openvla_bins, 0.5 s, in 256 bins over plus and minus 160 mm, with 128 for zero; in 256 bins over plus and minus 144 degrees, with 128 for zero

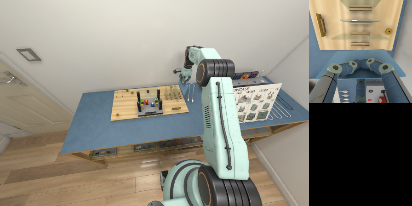R 240 -172 863, 0 60 80, 38 -74 56, 0, tips 0 -7 146, 6 3 144, -8 6 146. Base. Head -7 53. Camera 764, 0 -60 -80

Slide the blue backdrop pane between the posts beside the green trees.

60 107 70 129 115 110 12 128 128 128 128 128 128 128 128 128 128 128 128 128 128
